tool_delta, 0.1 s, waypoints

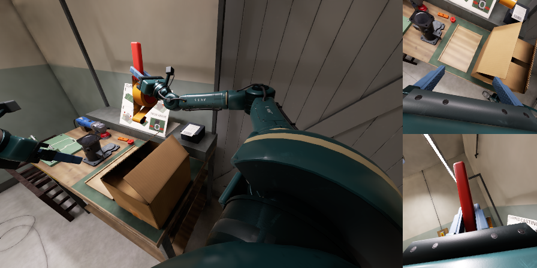R -261 104 589, -74 -45 49, 46 18 87, 22. L -411 278 279, 11 83 54, 98 2 -22, 110. Base. Head -53 35. Camera 608, 0 58 82, 100 0 0

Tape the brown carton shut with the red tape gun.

R500499501500499499478 L499499500 B446439512 E504501
